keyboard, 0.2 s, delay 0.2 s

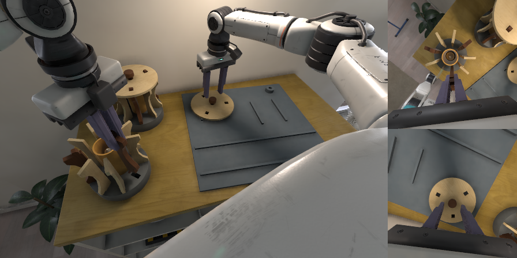R 78 448 567, 0 100 1, -91 0 -41, 52. L -173 320 232, 0 100 0, 43 0 90, 12. Base. Head -32 50. Camera 533, 0 77 64, 100 0 0

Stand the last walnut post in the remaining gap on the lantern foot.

R> f2 L> f6 s1 x12
